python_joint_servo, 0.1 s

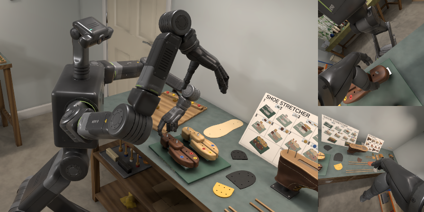R joints 128 48 -64 82 -94 115 -147, 422 -306 578, 0 0 -100, 100 0 0, 96, tips 15 -12 123, 21 106 124, 4 106 125, -13 107 122, -28 104 102. L joints 82 41 -89 93 119 -91 -98, 381 157 116, 0 1 -100, 86 51 0, 66, tips 15 -6 125, 24 -87 125, 7 -87 126, -10 -39 64, -22 -39 59. Torso joints 303. Base. Camera 212 -1266 1022, 7 88 -47, 100 -5 6
right.servo_j([2.241, 0.838, -1.120, 1.437, -1.641, 2.011, -2.562])
right.gripper.move(0.096)
right.move_thumb(0.015, -0.012, 0.123)
right.move_index(0.021, 0.106, 0.124)
right.move_middle(0.004, 0.106, 0.125)
right.move_ring(-0.013, 0.107, 0.122)
right.move_little(-0.028, 0.104, 0.102)
left.servo_j([1.434, 0.710, -1.547, 1.618, 2.071, -1.587, -1.712])
left.gripper.move(0.066)
left.move_thumb(0.015, -0.006, 0.125)
left.move_index(0.024, -0.087, 0.125)
left.move_middle(0.007, -0.087, 0.126)
left.move_ring(-0.010, -0.039, 0.064)
left.move_little(-0.022, -0.039, 0.059)
torso.move(0.303)
base.move(0.000, 0.000, 0.000)

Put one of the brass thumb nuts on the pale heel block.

right.servo_j([2.241, 0.837, -1.120, 1.435, -1.641, 2.010, -2.562])
left.servo_j([1.475, 0.715, -1.514, 1.632, 2.108, -1.635, -1.675])
left.move_middle(0.007, -0.088, 0.126)
left.move_ring(-0.010, -0.039, 0.065)
left.move_little(-0.021, -0.039, 0.059)
